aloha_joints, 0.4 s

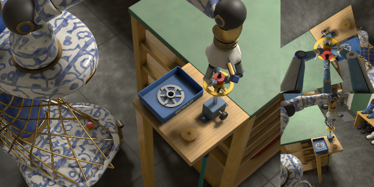R joints 133 -69 95 68 70 94 150, 616 127 183, 0 1 -100, -99 -17 0, 24, tips 0 -20 145, 17 10 145, -18 9 145. Torso joints 507. Base. Camera 814 -584 1169, -31 47 -83, 87 49 -5
[2.325, -1.211, 1.659, 1.183, 1.218, 1.634, 2.613, 0.17, 0.000, -0.020, 0.145, 0.017, 0.010, 0.145, -0.018, 0.009, 0.145, 0.507, 0.000, 0.000, 0.000]

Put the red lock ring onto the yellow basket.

[2.326, -1.221, 1.647, 1.184, 1.231, 1.639, 2.795, 0.18, 0.000, -0.022, 0.145, 0.018, 0.010, 0.145, -0.020, 0.010, 0.146, 0.507, 0.000, 0.000, 0.000]
